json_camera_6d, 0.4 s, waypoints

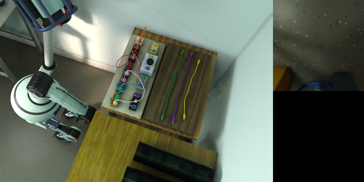R -281 436 2198, 0 45 89, 75 -60 30, 142, tips 0 -111 126, 98 56 127, -71 41 147. Base. Camera 2196, 8 -42 -90
{"arm": {"position": [-0.281, 0.436, 2.198], "rotation": [-0.666, -0.667, 0.334, 0.746, -0.595, 0.298], "gripper": 0.142, "thumb": [0.000, -0.111, 0.126], "index": [0.098, 0.056, 0.127], "middle": [-0.071, 0.041, 0.147]}, "base": [0.000, 0.000, 0.000]}

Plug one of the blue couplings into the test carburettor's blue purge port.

{"arm": {"position": [-0.290, 0.431, 2.195], "rotation": [-0.664, -0.684, 0.300, 0.746, -0.585, 0.319], "gripper": 0.142, "thumb": [0.000, -0.112, 0.126], "index": [0.098, 0.056, 0.127], "middle": [-0.071, 0.041, 0.147]}, "base": [0.000, 0.000, 0.000]}
